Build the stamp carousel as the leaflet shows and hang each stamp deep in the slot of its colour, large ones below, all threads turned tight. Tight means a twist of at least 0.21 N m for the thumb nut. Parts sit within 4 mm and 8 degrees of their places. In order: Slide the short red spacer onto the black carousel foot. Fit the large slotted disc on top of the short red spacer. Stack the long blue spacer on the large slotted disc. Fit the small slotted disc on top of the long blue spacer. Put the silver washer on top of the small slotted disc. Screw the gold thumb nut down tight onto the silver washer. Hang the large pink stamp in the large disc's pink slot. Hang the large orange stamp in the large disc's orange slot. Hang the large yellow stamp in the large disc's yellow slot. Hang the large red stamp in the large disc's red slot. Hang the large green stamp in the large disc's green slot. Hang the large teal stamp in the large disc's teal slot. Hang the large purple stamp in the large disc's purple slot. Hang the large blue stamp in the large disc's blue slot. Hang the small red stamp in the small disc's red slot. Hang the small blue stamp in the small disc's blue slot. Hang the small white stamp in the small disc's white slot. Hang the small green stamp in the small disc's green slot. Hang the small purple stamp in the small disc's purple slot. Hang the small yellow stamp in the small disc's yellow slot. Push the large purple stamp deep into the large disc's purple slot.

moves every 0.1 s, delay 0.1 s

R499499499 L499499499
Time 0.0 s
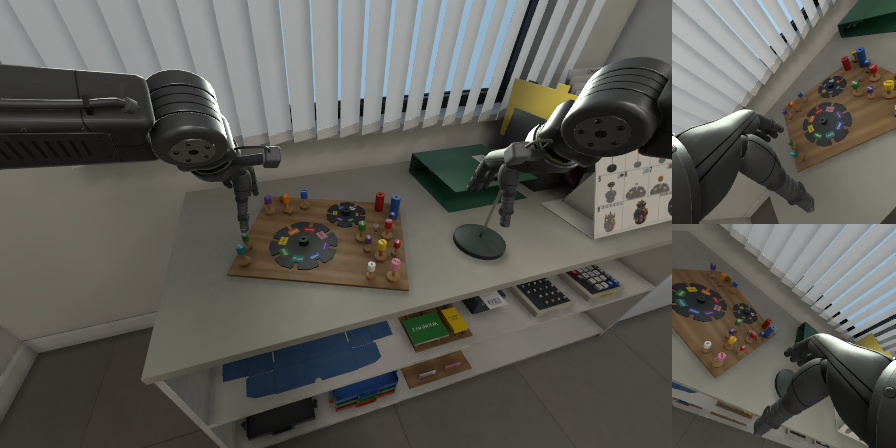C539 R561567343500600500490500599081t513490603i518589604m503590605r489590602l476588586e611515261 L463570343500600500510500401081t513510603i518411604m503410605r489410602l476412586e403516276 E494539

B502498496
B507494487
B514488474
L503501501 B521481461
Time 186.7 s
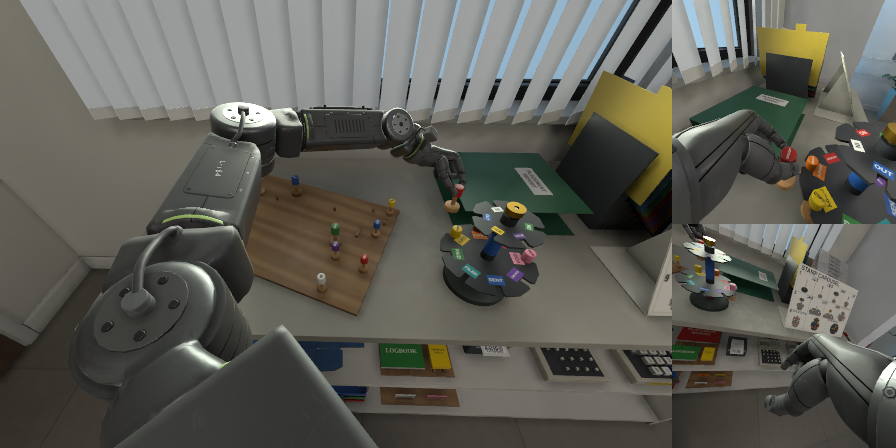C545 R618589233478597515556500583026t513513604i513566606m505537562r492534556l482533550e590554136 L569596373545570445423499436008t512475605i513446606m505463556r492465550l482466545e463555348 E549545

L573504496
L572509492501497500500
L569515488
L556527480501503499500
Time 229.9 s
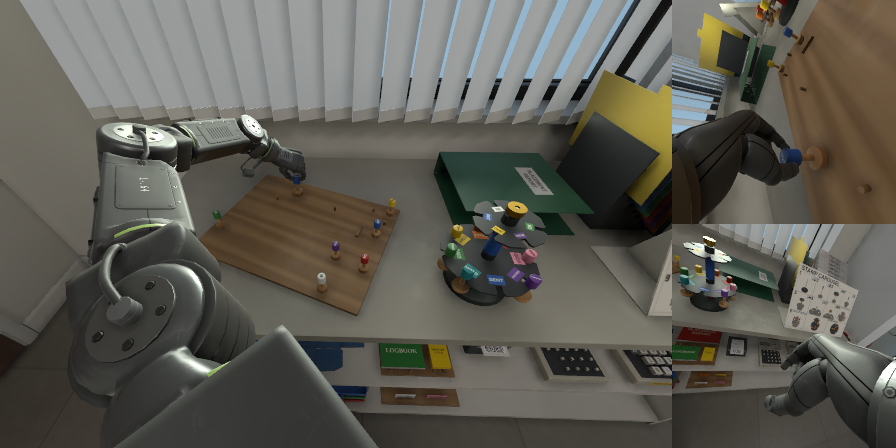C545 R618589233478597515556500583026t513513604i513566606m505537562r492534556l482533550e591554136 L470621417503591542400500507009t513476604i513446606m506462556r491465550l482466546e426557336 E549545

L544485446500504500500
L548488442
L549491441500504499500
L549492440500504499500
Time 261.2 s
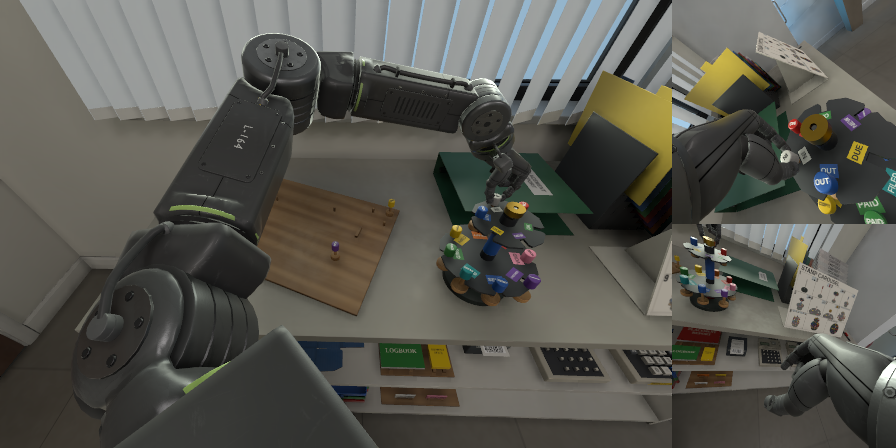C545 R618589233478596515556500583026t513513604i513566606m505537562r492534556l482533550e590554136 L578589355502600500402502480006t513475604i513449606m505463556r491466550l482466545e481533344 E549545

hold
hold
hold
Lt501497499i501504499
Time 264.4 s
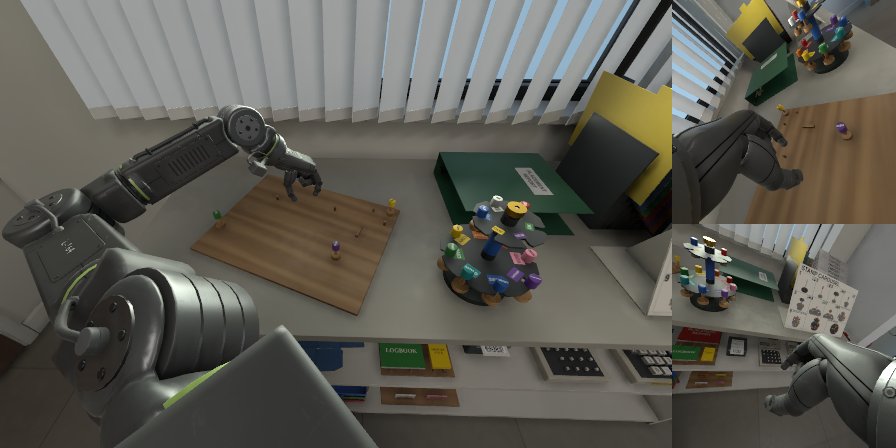C545 R619589233478596515556500583026t513513604i513566606m505537562r492534556l482533550e591554137 L476602374502600500407502463022t513485605i513436605m505464562r491466555l482467550e405573311 E549545

L425519513e485498474
L425519513500497501500e487494478
L425519513500497502500e490493483
L426519513500496502500e492489489
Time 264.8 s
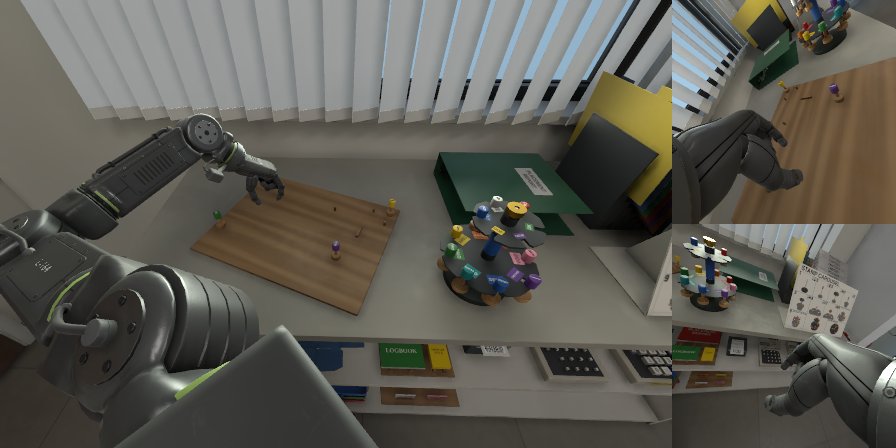C545 R619589233478596515556500583026t513513604i513566606m505537562r492534556l482533550e591554137 L456608378502600500408501461022t513485605i513436605m505464562r491466555l482467550e401572305 E549545

L427519512e495492493
L434517511500497501500e497492497
L443515510501497501500e498489501
L455513508
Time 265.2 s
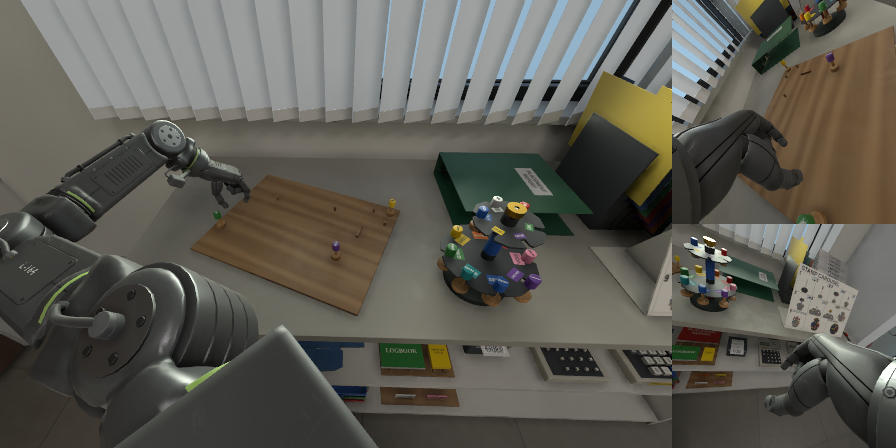C545 R619589233478596515556500583026t513513604i513566606m505537562r492534556l482533550e591554137 L434614382501600499409501458022t513485605i513436605m505464562r491466555l482467550e400570302 E549545

L466511506501498501500
L478508503
L486505502
hold
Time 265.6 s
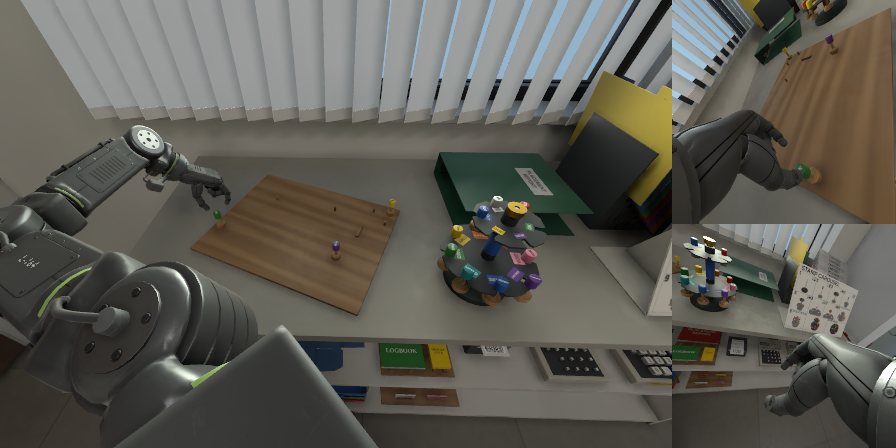C545 R619589233478596515556500583026t513513604i513566606m505537562r492534556l482533550e591554137 L421618384501600500410501456022t513485605i513436605m505464562r491466555l482467550e400568303 E549545

hold
hold
hold
L500511499t500497500i500502500
L500522499t500495500i500504500
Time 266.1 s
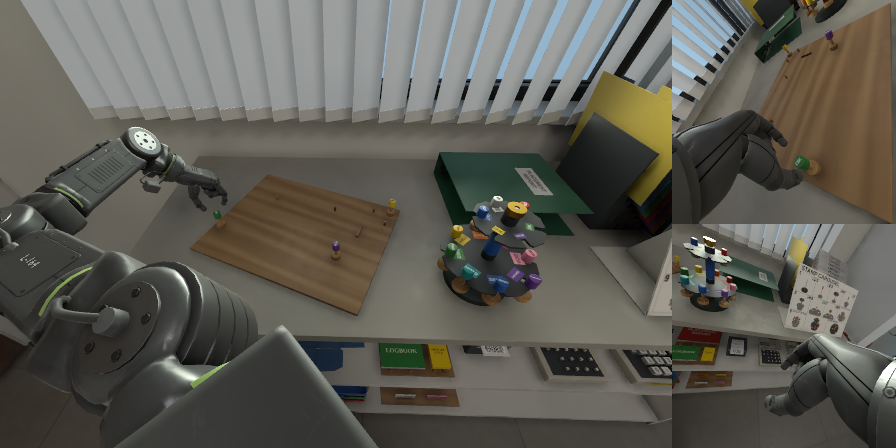C545 R619589233478597515556500583026t513513604i513566606m505537562r492534556l482533550e591554137 L420618385500600500410500456022t513485605i513436605m505464562r491466555l482467550e400568304 E549545

L500524499
L499518499t500495500i500504500
L500509499t500496500i500503500
Lt500496500i500504500
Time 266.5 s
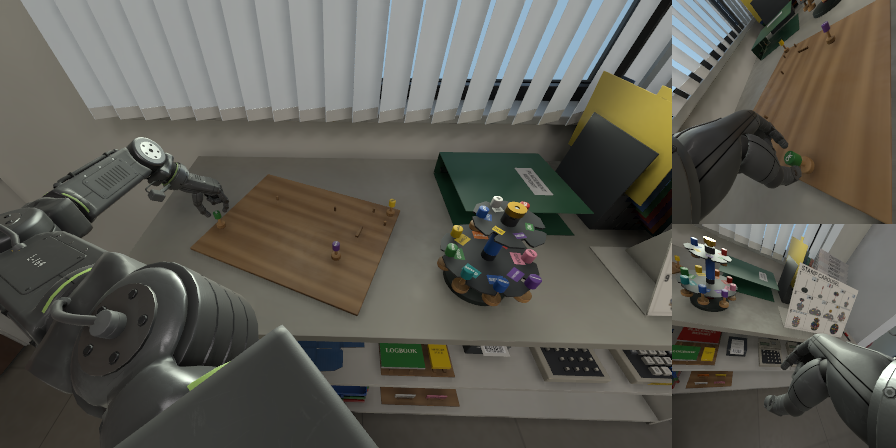C545 R619589233478597515556500583026t513513604i513566606m505537562r492534556l482533550e591554137 L420624384500600500410500456015t513480605i513440605m505464562r491466555l482467550e400570304 E549545

Lt499496500
Lt499496500i499503500
Lt500496500i500503500
Lt500495500i500504500
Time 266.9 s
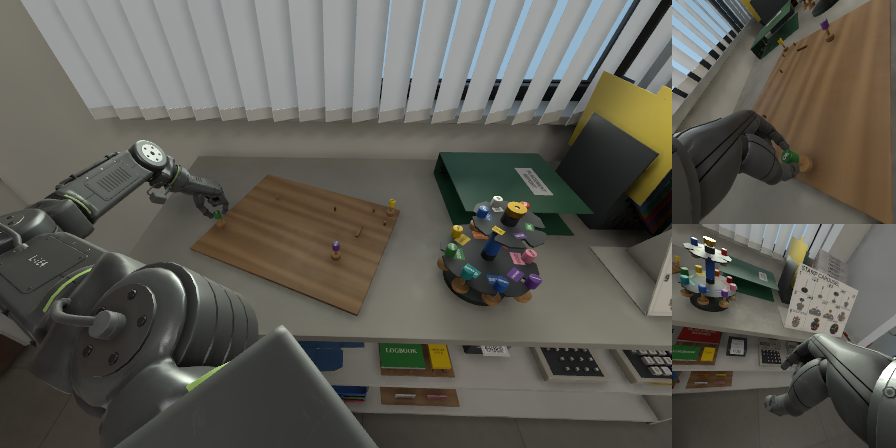C545 R619589233478597515556500583026t513513604i513566606m505537562r492534556l482533550e591554137 L420625385500600500410500456009t512475605i513444605m505464562r491466555l482467550e400570304 E549545

Lt500495500i500504500
Lt500498499i500501500
Lt501494498i501505499m500500498r500500499l501500499
Li501505498m500500497r500500497l501500498
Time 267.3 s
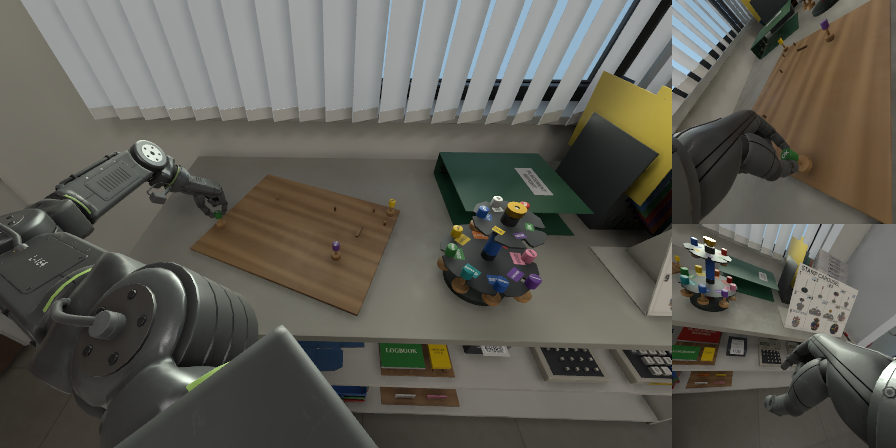C545 R619589233478597515556500583026t513513604i513566606m505537562r492534556l482533550e591554137 L420625385500600500410500456005t512472605i513445606m505464562r491466555l482467550e400570304 E549545

L501497499t501493498i501507498
L508486495m500500497l500500498
L518474490m500500497r500500498l500500498
L533468483r500500498
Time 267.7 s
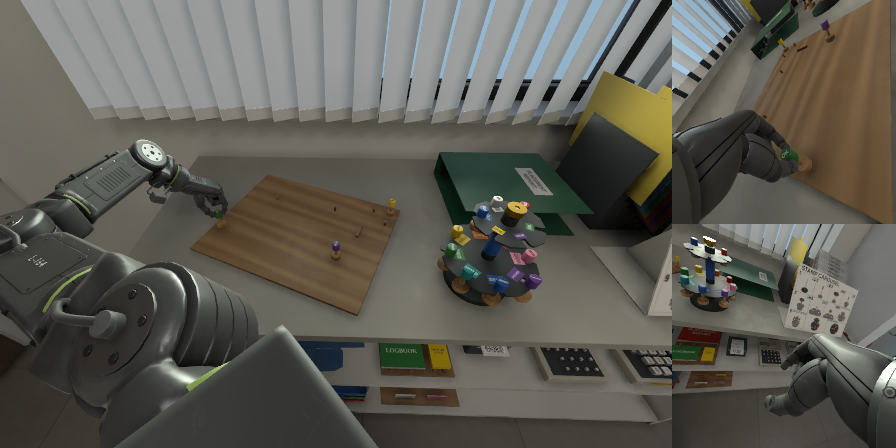C545 R619589233478597515556500583026t513513604i513566606m505537562r492534556l482533550e591554137 L421625384500600500410500455004t513472604i513446605m505463559r492466553l482467548e400570304 E549545

L545467476
L555469471m500500499r500499498l500499499
L559470469
L562471468e495491489
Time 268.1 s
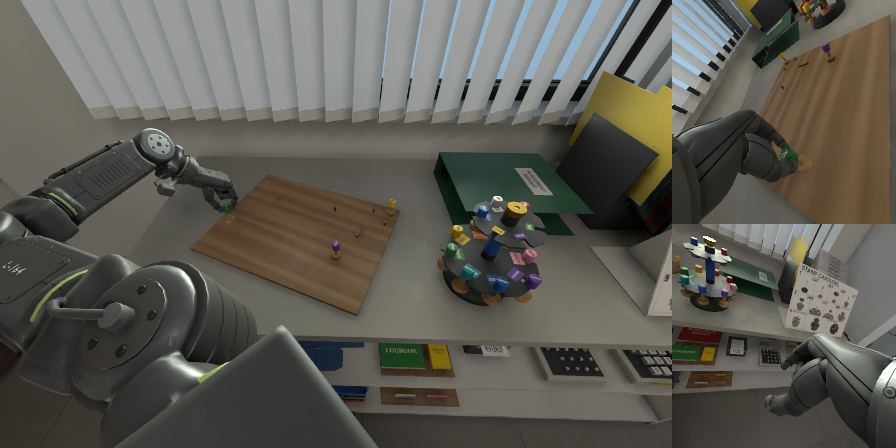C545 R619589233478597515556500583026t513513604i513566606m505537562r492534556l482533550e591554137 L432615379499600501411500455004t513472604i513446605m505463557r492466551l482467546e397566298 E549545

L562472468e497492494
L563473467e499492499
L562474467e500492503
L563474467
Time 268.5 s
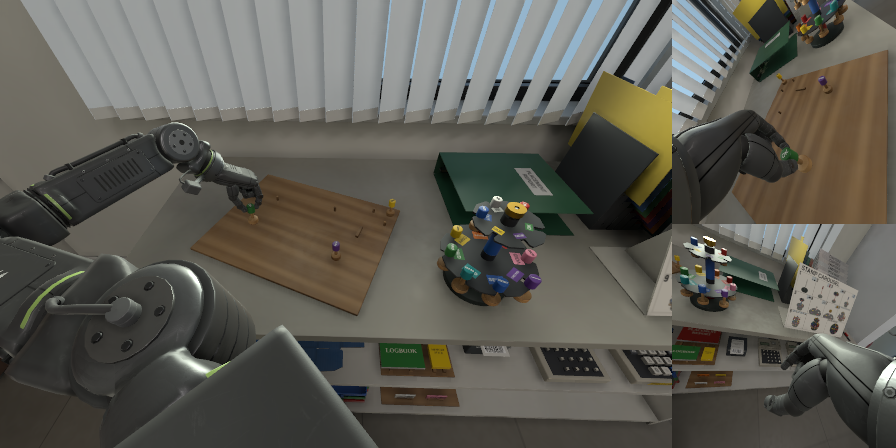C545 R619589233478597515556500583026t513513604i513566606m505537562r492534556l482533550e591554137 L451607369499600501411499455004t513472604i513446605m506463556r492465550l482466546e396563295 E549545

L563474468
L563474468
L563475468e512493528
L564476469
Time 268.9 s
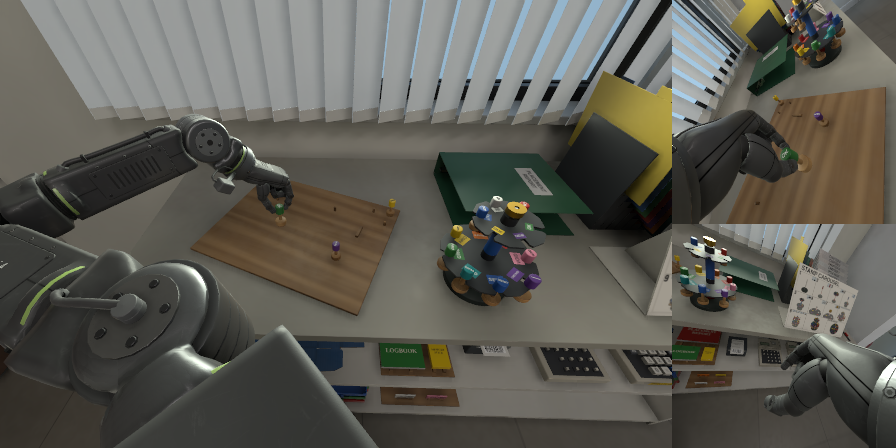C545 R619589233478597515556500583026t513513604i513566606m505537562r492534556l482533550e591554137 L471598360499600501411500455004t513472604i513446605m506463556r492465550l482466546e397560299 E549545

L565476470
L565478472
L566479473
L567480474
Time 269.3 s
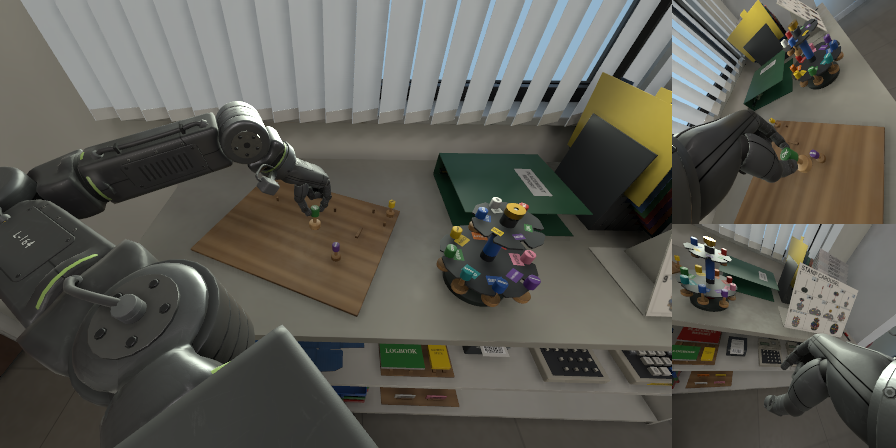C545 R619590233478597515556500583026t513513604i513566606m505537562r492534556l482533550e591554137 L491592351499600500410499455004t513472604i513446605m506463556r492465550l482466546e402558311 E549545

L567481475
L568481476
L568482477
L569484478
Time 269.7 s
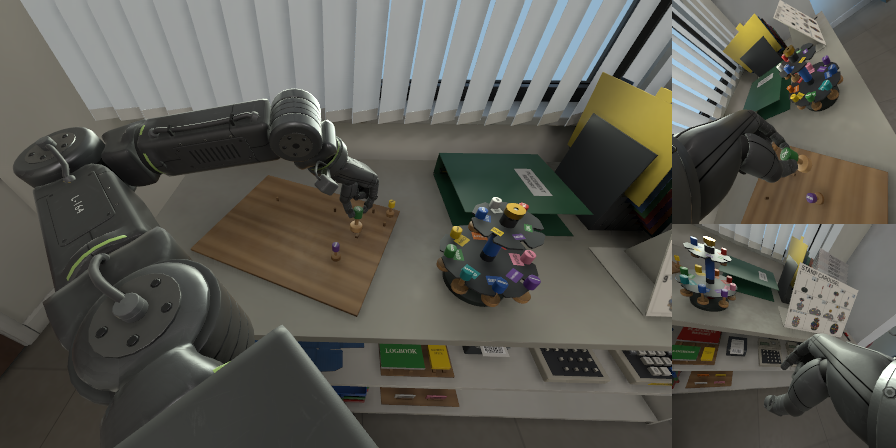C545 R618590233478597515556500583026t513513604i513566606m505537562r492534556l482533550e591554137 L511586343499600500410499455004t513472604i513446605m506463556r492465550l482466546e417554329 E549545

L570485479
L570486481
L571487482500500499500e579483526
L571489483e577474517
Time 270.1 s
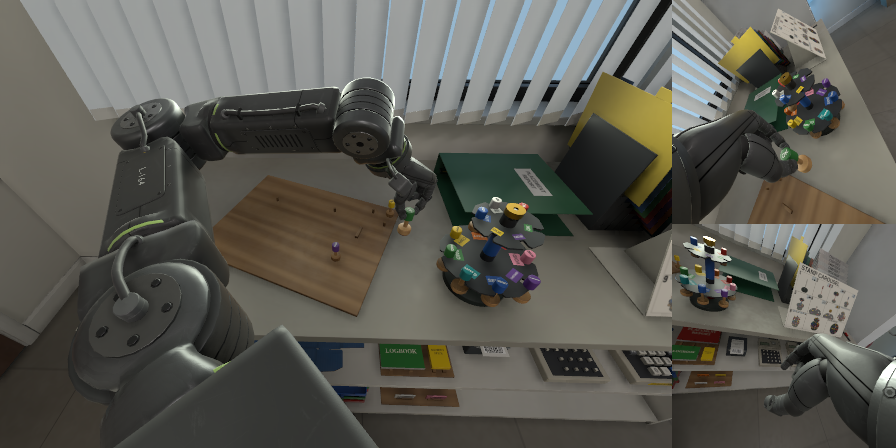C545 R618590233478597515556500583026t513513604i513566606m505537562r492534556l482533550e590554136 L533581337499600500410499456004t513472604i513446605m506463556r492465550l482466546e439551343 E549545

L572490485e575468509
L572491487e574464501
L572492489e572470496
L572493491e572478491
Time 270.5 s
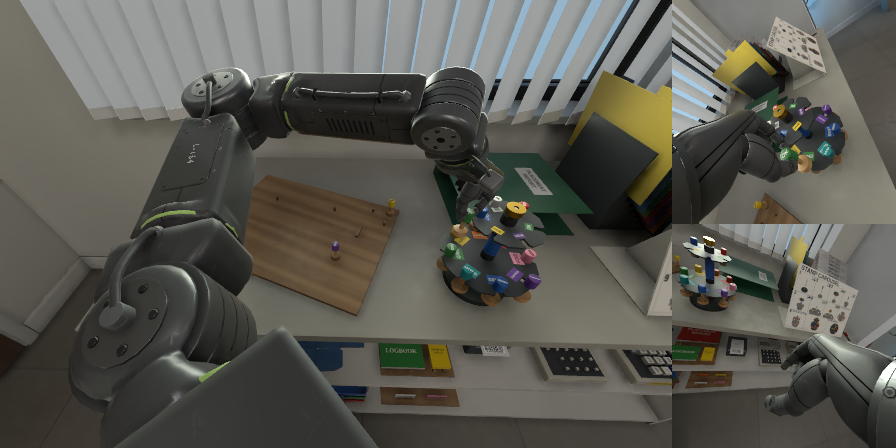C545 R618589233478597515556500583026t513513604i513566606m505537562r492534556l482533550e590554136 L555578332499600499410499456004t513472604i513446605m506463556r492465550l482466546e463542347 E549545

L572495492e569487488
L572497493e569493484
L572499494e568498480
L572501497e566502476
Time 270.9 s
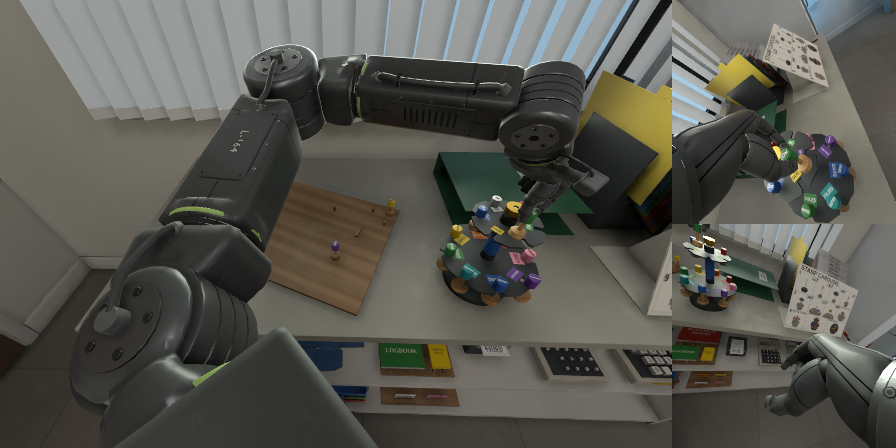C545 R618589233478597515556500583026t513513604i513566606m505537562r492534556l482533550e590554136 L581576329499600500410499456004t513472604i513446605m506463556r492465550l482466546e490536342 E549545

L569506500e563506473
L554517508
L534527516
L508530520
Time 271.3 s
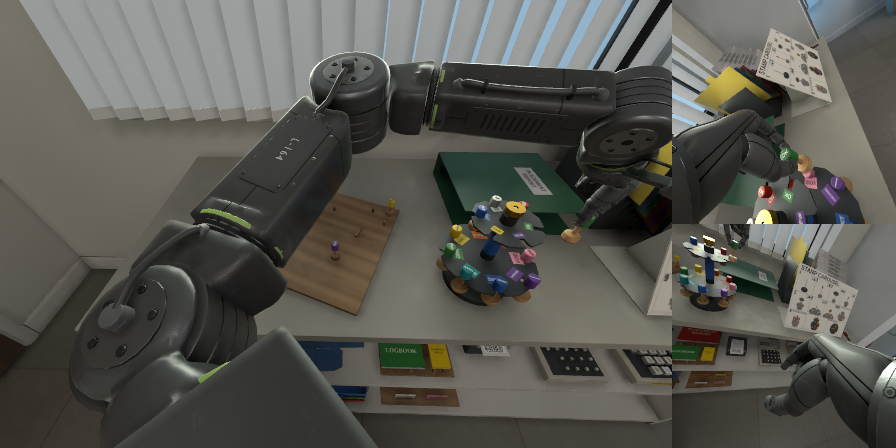C545 R618589233478596515556500583026t513513604i513566606m505537562r492534556l482533550e590554136 L599577329498600499410498456004t513472604i513446605m506463556r492465550l482466546e505537337 E549545

L489527520
L481520516
L482513510
L488507506
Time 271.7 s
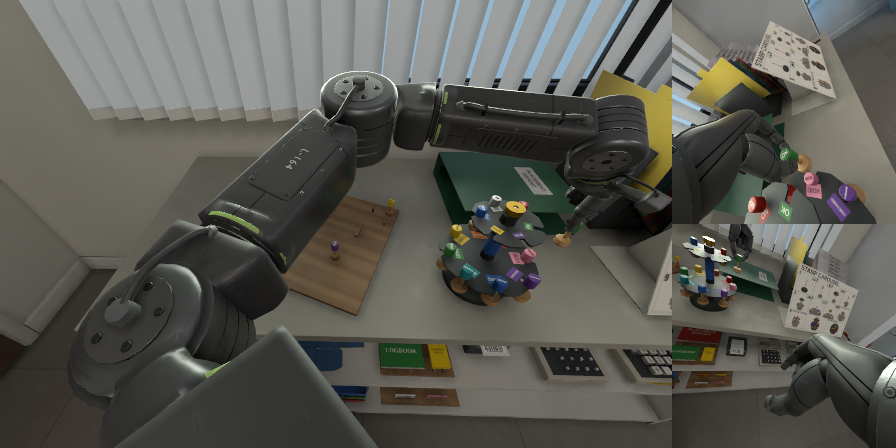C545 R618589233478596515556500583026t513513604i513566606m505537562r492534556l482533550e590554136 L601586334500600500410500456004t513472604i513446605m506463556r492465550l482466546e505542338 E549545

hold
hold
hold
hold
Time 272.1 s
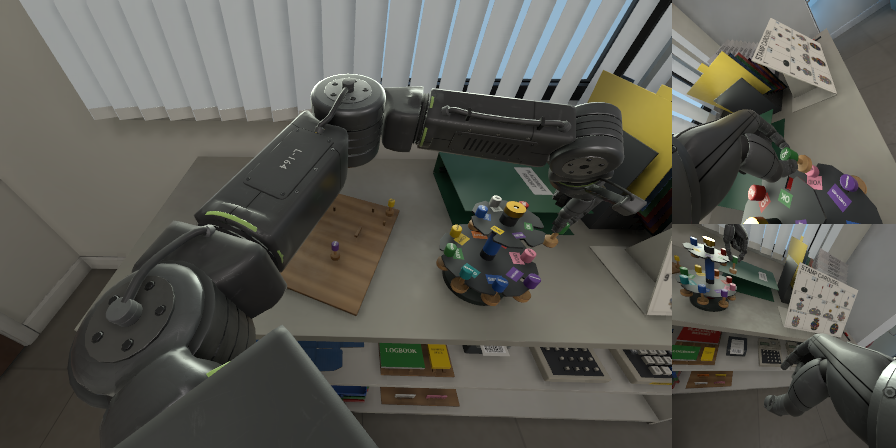C545 R618589233478596515556500583026t513513604i513566606m505537562r492534556l482533550e590554136 L598588336500600500410500455004t513472604i513446605m506463556r492465550l482466546e502543339 E549545

hold
hold
L498499501
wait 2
L489500502501500498500
L482500504501500497500
L477500506501500497500
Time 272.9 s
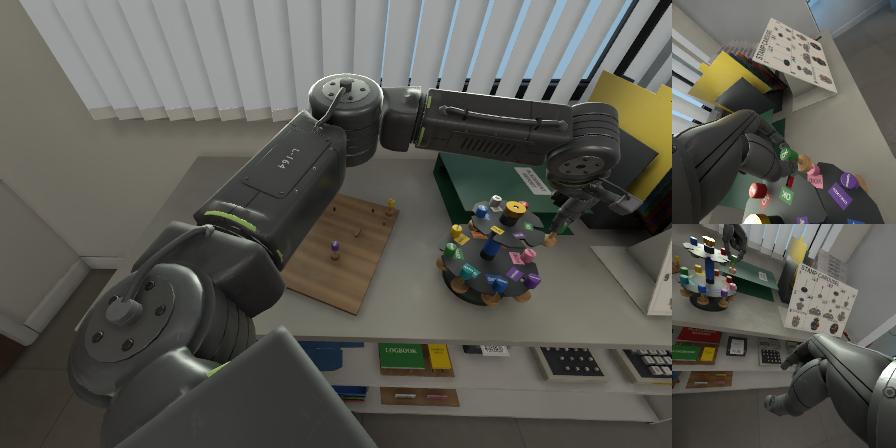C545 R618589233478596515556500583026t513513604i513566606m505537562r492534556l482533550e590554136 L597588336501600501410501455004t513472604i513446605m506463556r492465550l482466546e501543340 E549545

L478500507
L483502506
L489503504
hold
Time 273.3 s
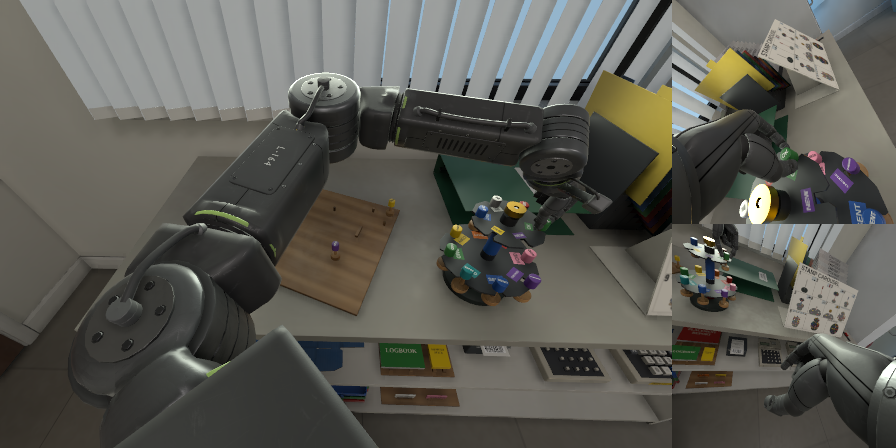C545 R618589233478596515556500583026t513513604i513566606m505537562r492534556l482533550e590554136 L591588338503600501411503456004t513472604i513446605m506463556r492465550l482466546e495543343 E549545

L496502501
hold
L498500500
hold
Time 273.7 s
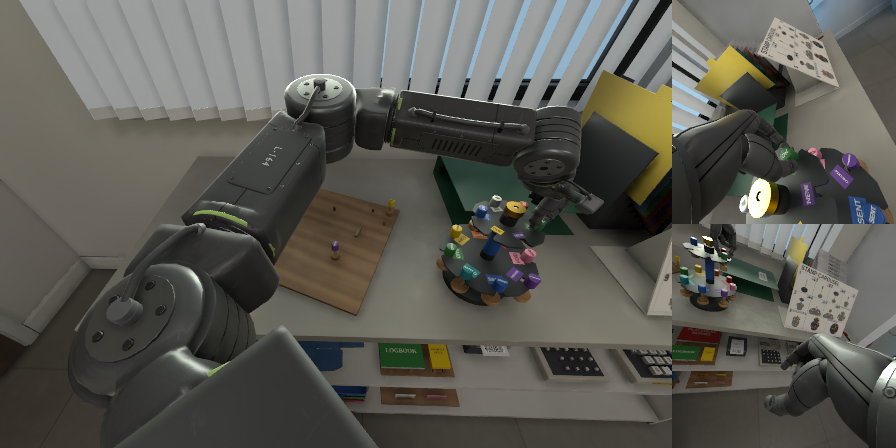C545 R618589233478596515556500583026t513513604i513566606m505537562r492534556l482533550e590554136 L590589338503600501410503456004t513472604i513446605m506463556r492465550l482466546e493544343 E549545

hold
Lt500497499i500503499
L499498500t500499500i500501500
Lt500501500i500499500
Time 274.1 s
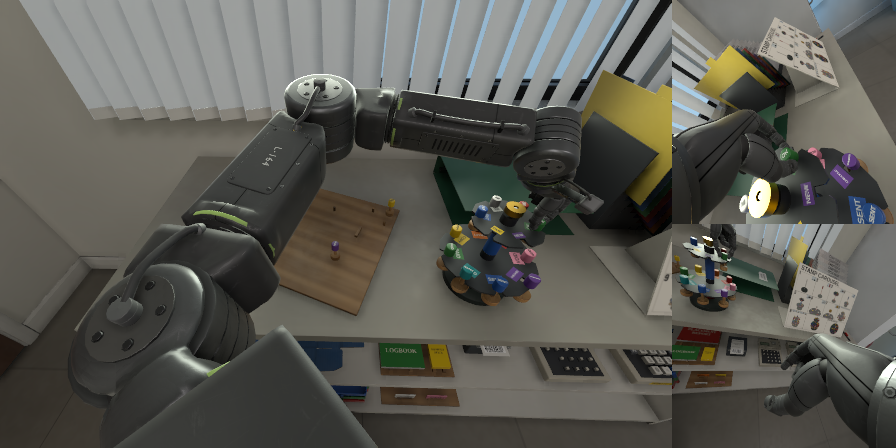C545 R618589233478596515556500583026t513513604i513566606m505537562r492534556l482533550e590554136 L590589338503600501410503455005t513472604i513445605m506463556r492465550l482466546e493544343 E549545

L499496500500501499500t500502500i500498500
L498486500500504499500t500502500i500498500
L496473500500508500500t500503500i500497500
L487460502500511500500t500511500i500492500m500500502r500500502l500500501
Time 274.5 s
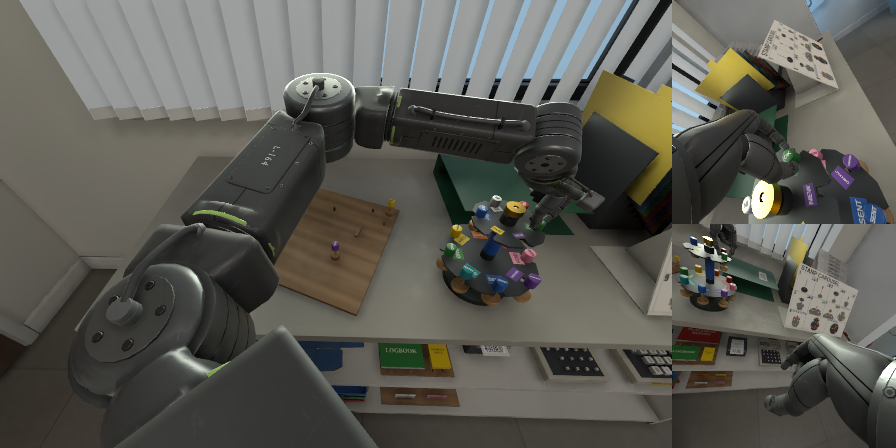C545 R618589233478596515556500583026t513513604i513566606m505537562r492534556l482533550e590554136 L590587338503600501410503457008t512474604i513443605m506463556r492465550l482466546e493544343 E549545

L474455505500512501500i500493500m500500504r500502503l500501502
L458467509500513500500i500496500m500500505l501501503
L444484511500513501500r500501503
L436503513500513501500m500500502
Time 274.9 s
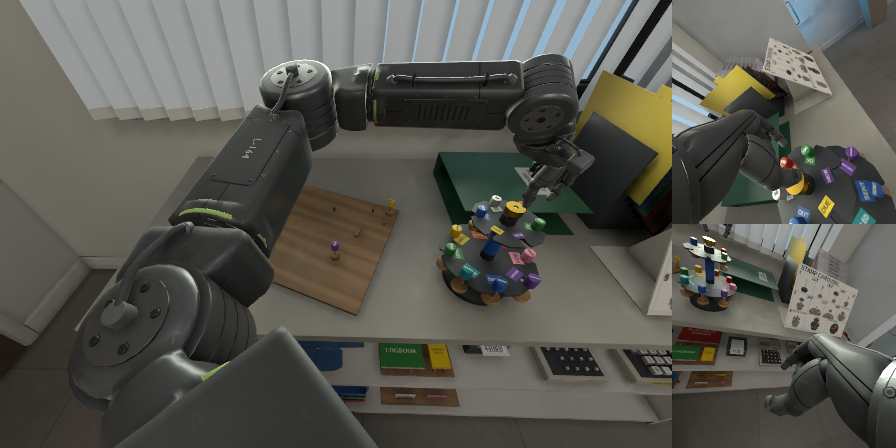C545 R618589233478596515556500583026t513513604i513566606m505537562r492534556l482533550e590554136 L582575340503600501405503469021t512484604i513436605m506464561r492467553l482467548e486540345 E549545

L433516514500513501500l500500501
L433525513499513501500m500500501r500500501l500500501
L434529513499514501500r500499501l500500501e434519499
L435530513499514501500
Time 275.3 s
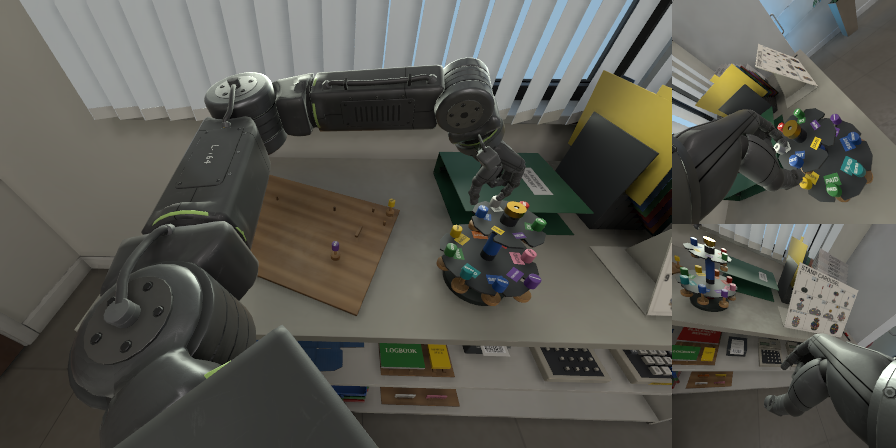C545 R618589233478596515556500583026t513513604i513566606m505537562r492534556l482533550e590554136 L563580344503600501402503483022t512485604i513436605m505464562r492467555l482467549e467545348 E549545

L435531513500514501500
L434531512500513501500
L434531512500513502500
L434531512499513502500
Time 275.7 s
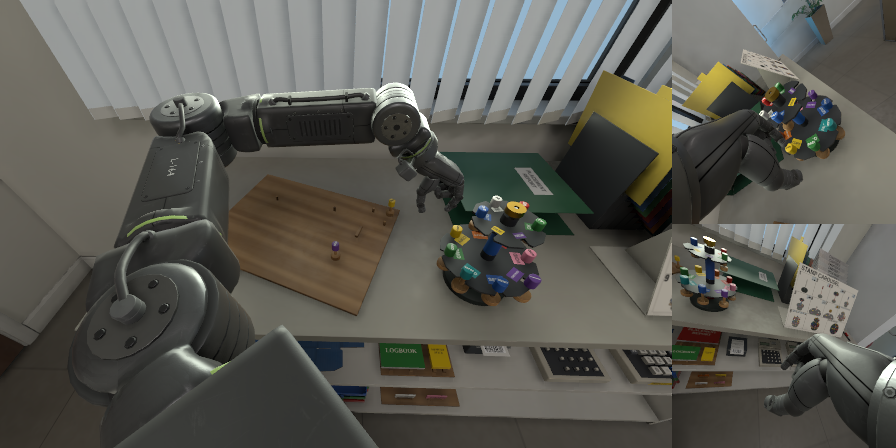C545 R618589233478596515556500583026t513513604i513566606m505537562r492534556l482533550e590554136 L543589348503600501400503497022t512485604i513436605m505464562r492466555l482467550e447550345 E549545

L434532513499513502500
L435532512499513501500
L435532512500513501500
L436533512500513501500
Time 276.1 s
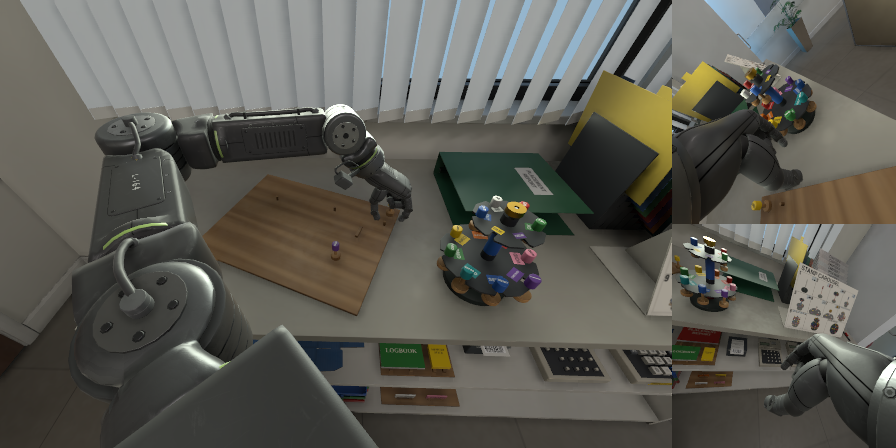C545 R618589233478596515556500583026t513513604i513566606m505537562r492534556l482533550e590554136 L524599352501600500401501511022t512485604i513436605m505464562r492466555l482467550e430554338 E549545

L439535512500513501500
L447535510500512501500
L457533508500511501500
L469529506500508501500
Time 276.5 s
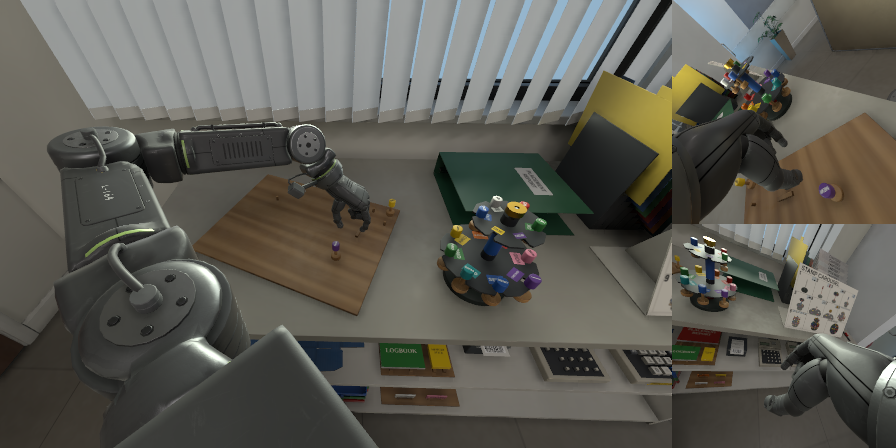C545 R618589233478596515556500583026t513513604i513566606m505537562r492534556l482533550e591554136 L506610356501600500403501524022t512485604i513436605m505464562r492466555l482467550e419556331 E549545

L479524504500506501500
L488518502500504501500
L494512500
hold
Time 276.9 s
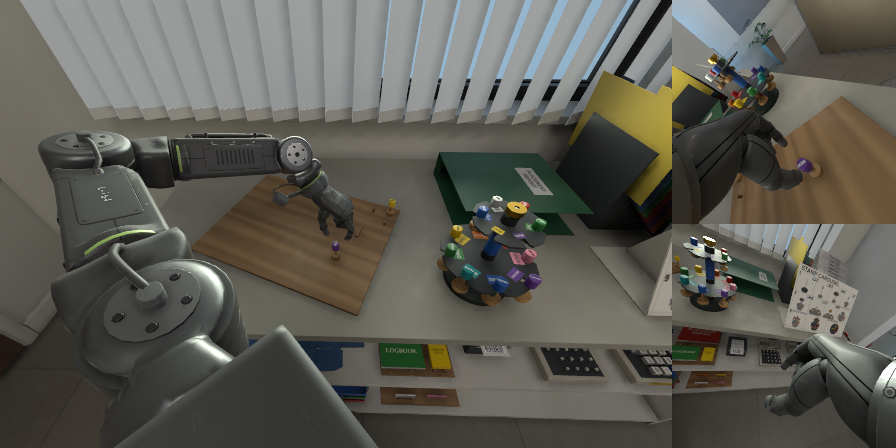C545 R618589233478596515556500583026t513513604i513566606m505537562r492534556l482533550e591554136 L499617357500600500405500531022t512485604i513436605m505464562r492466555l482467550e417556329 E549545

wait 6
L500500499
hold
hold
L500499499
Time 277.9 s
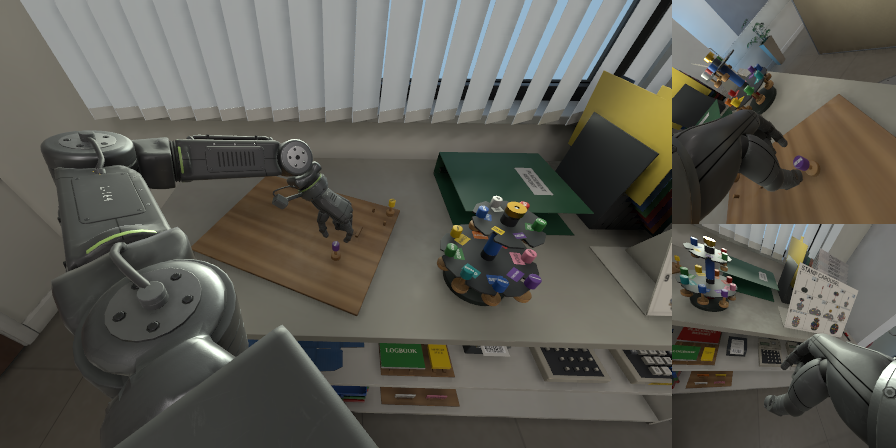C545 R618589233478596515556500583026t513513604i513566606m505537562r492534556l482533550e591554136 L499618357500600500405500531022t512485604i513436605m505464562r492466555l482467550e417556329 E549545

hold
L500499499
hold
L500506499t500495500i499505500
L499517499
L499523499t500495500i500505500
L499520499t500496500i500505500
